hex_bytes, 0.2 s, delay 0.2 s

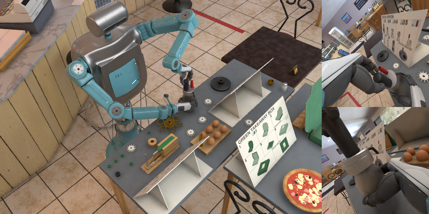R 74 1400 1346, 33 35 88, 94 0 -35, 71, tips 15 4 125, 22 89 125, 4 91 125. L 59 1229 1338, 1 100 -1, -68 0 -73, 38, tips 15 -21 125, 22 -73 125, 4 -73 126. Base. Camera 1486, -5 73 68, 100 7 0

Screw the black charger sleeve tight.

800800800800800800692800800800800800800800800800800800800800800800B518047B88007F484380080084E801800800800
